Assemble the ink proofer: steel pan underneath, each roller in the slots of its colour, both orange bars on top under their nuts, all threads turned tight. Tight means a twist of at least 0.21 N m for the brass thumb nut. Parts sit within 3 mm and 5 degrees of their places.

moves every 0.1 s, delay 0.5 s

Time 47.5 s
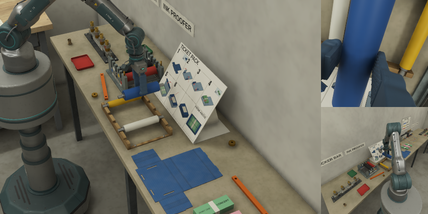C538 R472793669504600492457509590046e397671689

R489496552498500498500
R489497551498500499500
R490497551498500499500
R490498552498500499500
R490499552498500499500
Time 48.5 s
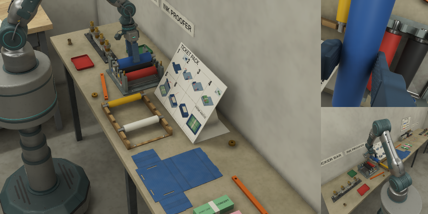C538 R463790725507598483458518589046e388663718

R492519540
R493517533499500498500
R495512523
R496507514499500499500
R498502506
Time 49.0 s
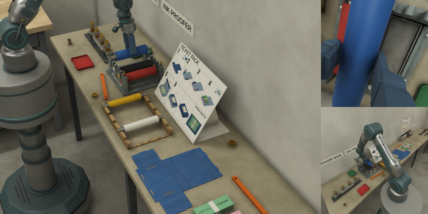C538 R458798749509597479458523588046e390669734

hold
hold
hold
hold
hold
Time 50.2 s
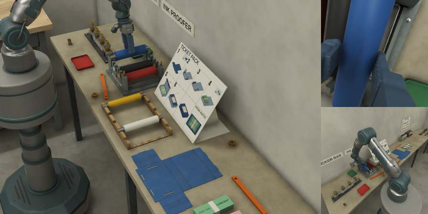C538 R457805760511597478458524588046e392674742

R498503499502500501500
R497505499502500502500
R498506499501500501500
R499508500
R499513500
R499516499
R499517499
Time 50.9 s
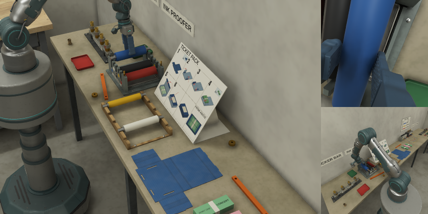C538 R456808760508598480458521588046e393675741

R499515499
R499511500
R499505499
R499500499
hold
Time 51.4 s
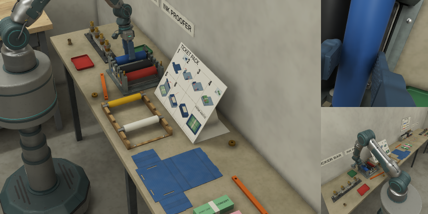C538 R456816760508598480458521588046e396680743

hold
R499499500500500500510
R499499500500500500505
hold
hold
R499499499
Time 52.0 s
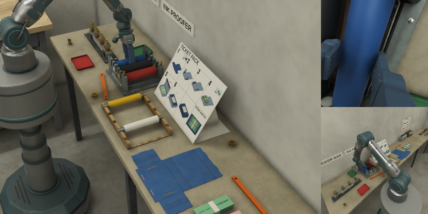C538 R456819760509598480458521588046e398682744

hold
hold
hold
R498492501
R498484502
R497474501
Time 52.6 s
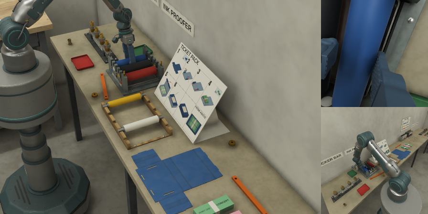C538 R456819760509598480458521588051e398682744

R495469497501500500500
R493469481502500501500
R493474464503500502500
R493478454503500502500
R492479453503500502500
R491481453503500502500
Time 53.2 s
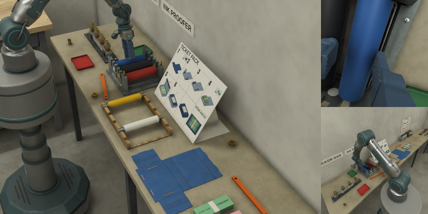C538 R455810761509598481458521588051e393676742

R491484452503500501500
R491488451502500501500
R491492451502500502500
R491496450502500502500
R491499450502500502500
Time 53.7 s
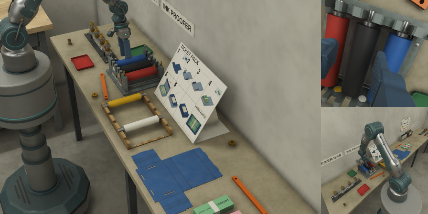C538 R451798738506599487457514589051e386664725

R490501450502500502500
R491502450503501501500
R491502451503501501500
R491502452502500502500
R491502457501500502500
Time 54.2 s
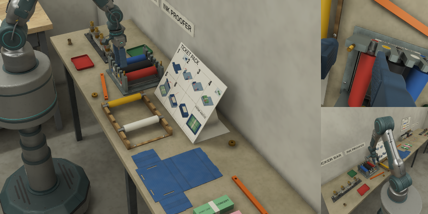C538 R446795708503600493457507590051e382659710

R493502464501500501500
R494501475501500500500
R496501484
R497500493
hold
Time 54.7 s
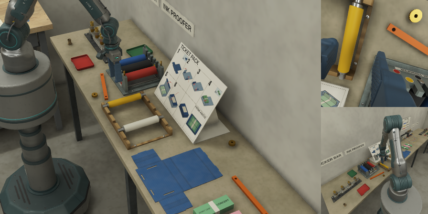C538 R442797685500600498457502590051e382659696

hold
hold
hold
hold
hold
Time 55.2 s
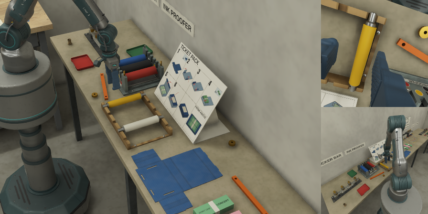C538 R441798677500600500457500590051e382659692

hold
R503503503500500500485
R507509505
R513516506
R518520507500500500500
R519526508
R518529508
R512528506
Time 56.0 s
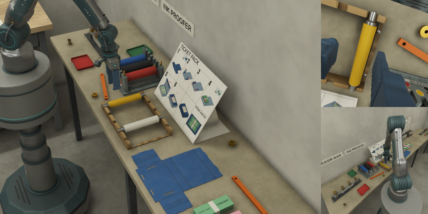C538 R443800678500600499457500590040e385661692

R504526503
R499522501
R499518500
R499513500
R498509500
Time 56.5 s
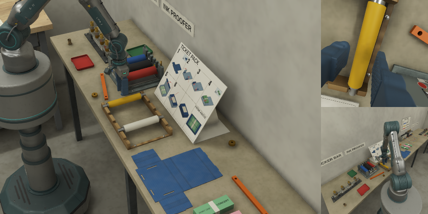C538 R452814681499600499457500590036e398672692

R499504500
hold
hold
hold
R499498500500500500464
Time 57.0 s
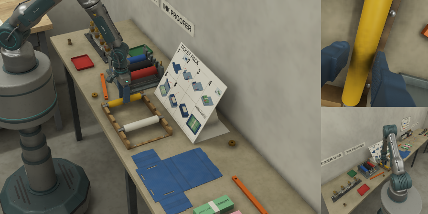C538 R452824682500600499457500590036e404678691

hold
hold
R498499502
hold
hold
R498499501
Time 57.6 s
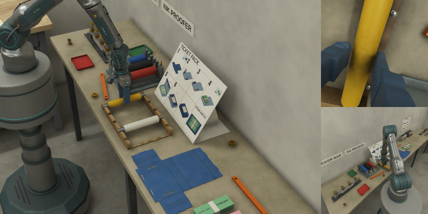C538 R453824681500600499457500590030e404678691

R499497500
R500492499
R500485498
R500475499
R500466504
R503460516501500500500
R506458527502500501500
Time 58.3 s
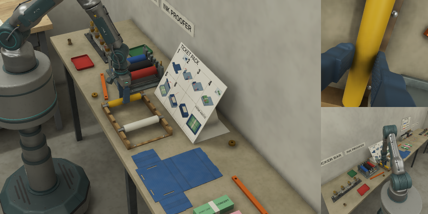C538 R453824681499600500457500590029e404678691

R508458534503500502500
R509460538504500502500
R510466542504500501500
R510472546503500501500
R512482550503500501500
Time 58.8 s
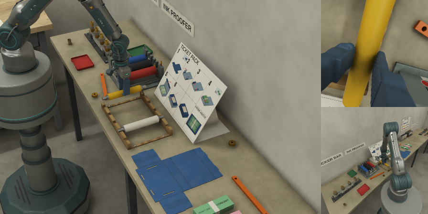C538 R454809685500600501457499590029e395668695

R513492552504500501500
R512503551504500502500
R511512549504500502500
R510519542504500501500
R507522532503500500500
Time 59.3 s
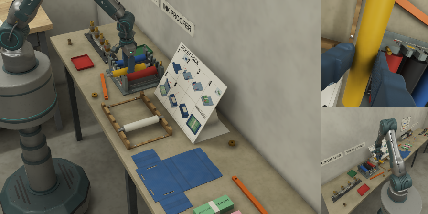C538 R460791707497600506457493590029e391664705

R504519521
R502513512501500500500
R500505506501500500500
hold
hold
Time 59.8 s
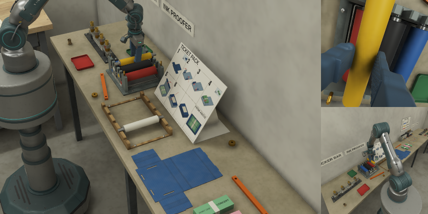C538 R467797732493599512457486589029e399672715

hold
R499503499
R499508498
R499509499
R499508500
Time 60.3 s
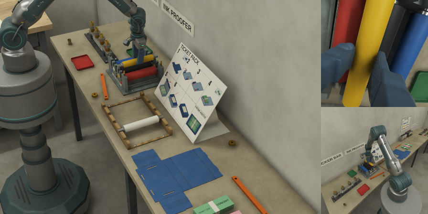C538 R468802737493599514457484589029e401675717

R498508500
R498508500
R499508500
R499507501
hold
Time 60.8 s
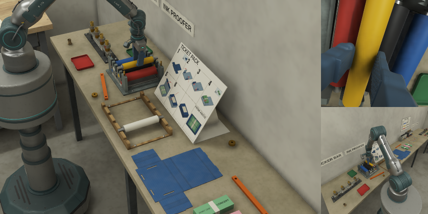C538 R468806736493599514457484589029e404677717

R498499500
hold
hold
R499499500500500500510
R499499501500500500506
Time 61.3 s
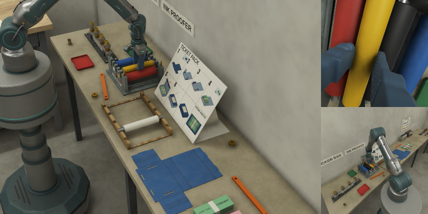C538 R468811736493599514457485589029e406680717

hold
hold
R498500500
hold
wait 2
R499491499
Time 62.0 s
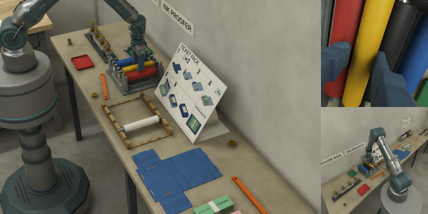C538 R468811736493599514457485589035e406680717

R499483496
R499476486
R498476474499500500500
R498481459498500499500
R497489449498500499500
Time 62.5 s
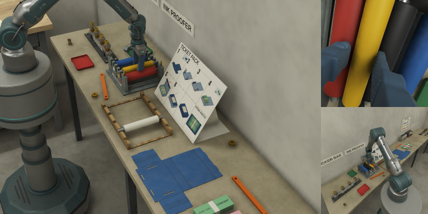C538 R468810736493599514457485589035e405679717

R496493445498500499500
R496495445497500499500
R496495446497500499500
R495496445497500499500
R495496445497500499500
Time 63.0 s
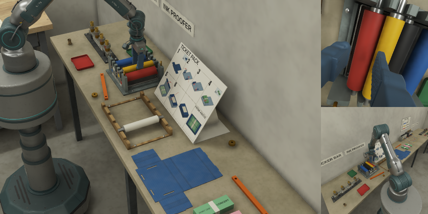C538 R468800719494599512457487589035e400673708

R495497445497500499500
R496498445497500499500
R496499445497500499500
R496498445497500499500
R495498445497500499500
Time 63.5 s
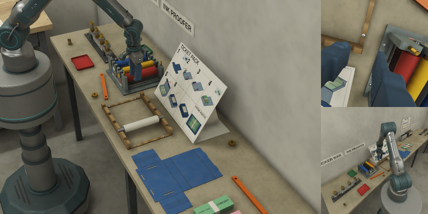C538 R466798689496600508457491590035e398671695

R495498445497500499500
R496499446497500498500
R496499451497500498500
R496499458
R497498469498500500500
